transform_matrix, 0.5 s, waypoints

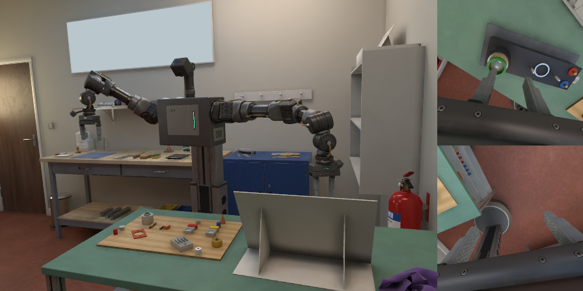R 455 -364 390, 0 0 -100, 0 -100 0, 110. L 325 801 177, 0 0 -100, 58 -82 0, 46. Base. Camera 1616 1050 557, -87 -48 -14, -48 88 -4
right matrix: 1.000 0.000 -0.001 0.455 0.000 -1.000 -0.001 -0.364 -0.001 0.001 -1.000 0.390; gripper: 0.110
left matrix: 0.817 0.577 0.002 0.325 0.577 -0.817 0.001 0.801 0.003 0.000 -1.000 0.177; gripper: 0.046
base: 0.000 0.000 0.000

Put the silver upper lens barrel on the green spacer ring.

right matrix: 1.000 0.000 -0.001 0.454 0.000 -1.000 0.000 -0.365 -0.001 0.000 -1.000 0.390
left matrix: 0.818 0.575 0.004 0.383 0.575 -0.818 -0.002 0.672 0.002 0.003 -1.000 0.190; gripper: 0.049
